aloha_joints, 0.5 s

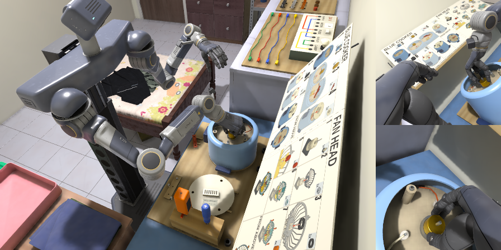R joints -1 72 -77 76 42 -70 59, 524 145 155, -5 13 -99, 94 34 0, 27, tips 14 24 124, 24 65 125, 7 67 125, -10 43 56, -22 42 51. L joints 96 39 -34 111 104 -94 -39, 363 359 313, 50 -36 -79, -64 46 -62, 96, tips 15 12 123, 21 -106 124, 4 -106 125, -13 -107 122, -28 -104 102. Torso joints 592. Base. Camera 758 -603 1003, -37 60 -71, 90 42 -10
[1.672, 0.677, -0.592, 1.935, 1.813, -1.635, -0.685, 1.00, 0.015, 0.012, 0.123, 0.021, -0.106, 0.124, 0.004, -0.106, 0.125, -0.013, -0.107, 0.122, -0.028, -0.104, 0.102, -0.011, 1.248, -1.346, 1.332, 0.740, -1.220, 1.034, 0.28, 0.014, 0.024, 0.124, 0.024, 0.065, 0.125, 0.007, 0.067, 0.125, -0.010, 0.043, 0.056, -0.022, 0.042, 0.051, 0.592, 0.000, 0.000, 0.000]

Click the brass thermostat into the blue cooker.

[1.670, 0.677, -0.592, 1.932, 1.811, -1.634, -0.686, 1.00, 0.015, 0.012, 0.123, 0.021, -0.106, 0.124, 0.004, -0.106, 0.125, -0.013, -0.107, 0.122, -0.028, -0.104, 0.102, -0.012, 1.223, -1.357, 1.319, 0.717, -1.197, 1.036, 0.13, 0.020, 0.064, 0.108, 0.021, 0.045, 0.118, 0.006, 0.048, 0.117, -0.011, 0.043, 0.056, -0.021, 0.042, 0.051, 0.591, 0.000, 0.000, 0.000]
